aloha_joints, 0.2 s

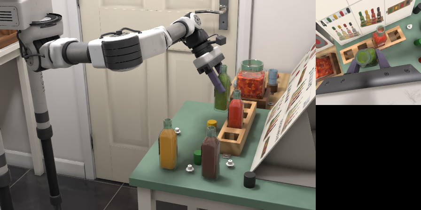R joints 36 101 -89 113 -114 90 96, 782 128 149, 54 -17 -83, -30 -95 0, 44. Torso joints 580. Base. Camera 892 -1272 712, -21 89 -41, 98 22 -3
[0.621, 1.763, -1.559, 1.969, -1.984, 1.564, 1.673, 0.40, 0.580, 0.000, 0.000, 0.000]

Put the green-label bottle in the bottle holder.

[0.491, 1.759, -1.569, 1.821, -1.994, 1.521, 1.586, 0.31, 0.580, 0.000, 0.000, 0.000]
